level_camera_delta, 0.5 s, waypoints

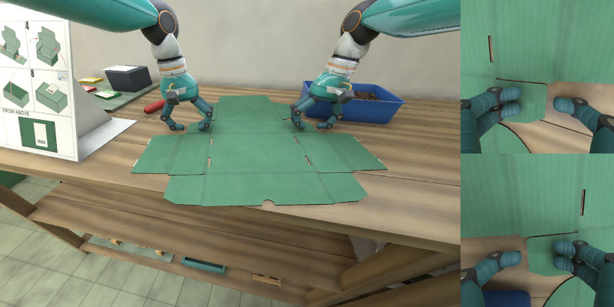R 229 239 396, -13 99 -1, -99 -13 -1, 40, tips 0 -29 128, 12 28 130, -12 28 130. L -110 239 389, 11 99 0, -99 11 -3, 39, tips 0 29 128, 12 -28 131, -12 -28 131. Base. Head 4 40. Camera 240, 0 65 76, 100 0 0

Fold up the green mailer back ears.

R484499499500500501501t500499502i500500500m500500500 L516500500500500499501t500501502i500500500m500500500 B500500500 E500499
